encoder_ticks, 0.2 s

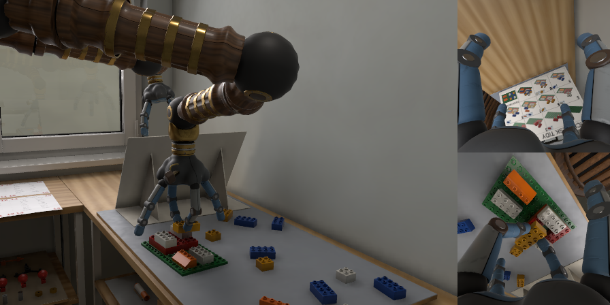R joints 37 79 -112 121 69 -77 -5, 503 -79 91, -1 -1 -100, -6 100 -1, 25, tips 0 -22 177, 120 0 176, 0 22 177, -116 0 177. L joints -6 81 85 78 -70 -104 132, 725 556 252, 10 -23 -97, 92 38 0, 195, tips 0 110 179, 110 0 179, 0 -110 179, -110 0 179. Torso joints 364. Base. Camera 34 -1056 469, 52 84 -18, 85 -52 2
2472,2952,769,3427,2834,1166,1994,25,0,-22,177,120,0,176,0,22,177,-116,0,177,1985,2967,3011,2940,1254,866,3550,195,0,110,179,110,0,179,0,-110,179,-110,0,179,364,0,0,2048

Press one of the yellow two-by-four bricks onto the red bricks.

2474,2948,764,3429,2820,1174,1992,10,0,1,162,118,0,176,0,-13,153,-116,0,177,1985,2967,3011,2939,1254,866,3549,195,0,110,179,110,0,179,0,-110,179,-110,0,179,364,0,0,2048
